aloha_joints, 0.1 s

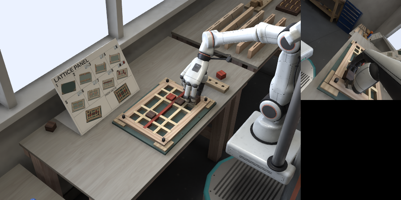R joints 4 -5 126 17 82 -136, 417 112 46, 0 1 -100, -2 100 1, 34, tips 20 39 177, 33 94 178, 9 95 177, -14 60 80, -31 59 72. Torso joints 324. Base. Camera -312 1368 1318, 47 -58 -67, -78 -63 0
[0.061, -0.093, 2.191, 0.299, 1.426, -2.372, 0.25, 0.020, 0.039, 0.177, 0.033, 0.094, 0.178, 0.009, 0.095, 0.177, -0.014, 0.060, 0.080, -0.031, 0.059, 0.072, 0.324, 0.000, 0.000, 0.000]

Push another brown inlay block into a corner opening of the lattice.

[0.063, -0.094, 2.197, 0.300, 1.421, -2.376, 0.14, 0.023, 0.053, 0.173, 0.033, 0.087, 0.176, 0.008, 0.089, 0.176, -0.014, 0.060, 0.080, -0.030, 0.059, 0.073, 0.324, 0.000, 0.000, 0.000]
